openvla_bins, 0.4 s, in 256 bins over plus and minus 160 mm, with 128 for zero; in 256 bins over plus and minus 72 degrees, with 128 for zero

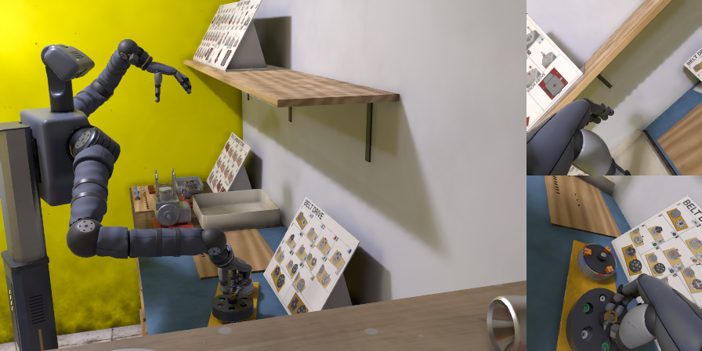R -89 333 1589, 0 97 25, 51 -22 83, 12, tips 15 33 123, 23 59 125, 6 61 125, -9 40 61, -21 40 55. L -329 -294 2046, 24 91 34, -96 28 -5, 96, tips 15 12 123, 21 -106 124, 4 -106 125, -13 -107 122, -28 -104 102. Camera 1609, -1 -97 -26

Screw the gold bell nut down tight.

128 128 128 129 206 149 0 128 128 128 128 127 127 128 127 127 127 129 125 128 128 127 128 128 128 128 128 128 255 128 128 128 128 128 128 128 128 128 128 128 128 128 128 128
